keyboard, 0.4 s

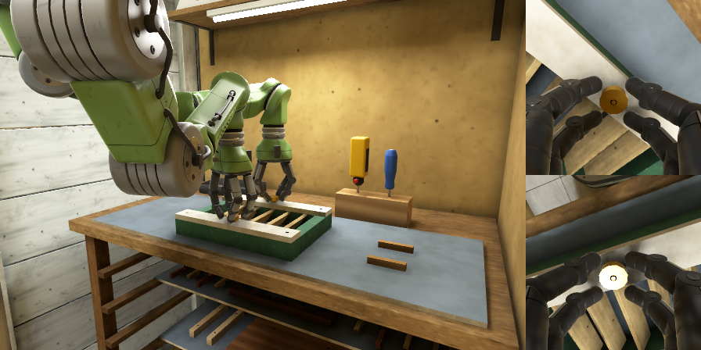R -69 229 728, 0 100 0, -66 0 75, 20, tips 18 -18 147, 18 18 147, -18 18 147, -18 -19 147. L 26 230 886, 0 100 0, 98 0 19, 20, tips 18 18 147, 18 -18 147, -18 -18 147, -18 18 146. Base. Camera 310, 0 20 98, 100 1 0

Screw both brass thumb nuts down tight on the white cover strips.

R> q51 L> q50
